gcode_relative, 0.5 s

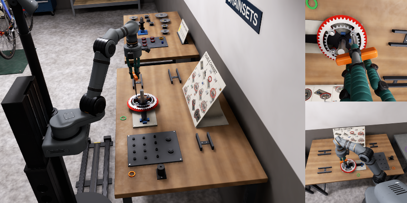R 425 381 201, 0 0 -100, -74 67 0, 27. Base. Camera 455 -1169 1070, 3 82 -57, 100 -8 -5

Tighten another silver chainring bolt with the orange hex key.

G91 G1 X9.4 Y-1.4 Z3.5 A0.0 B-0.1 C34.9 S0.3
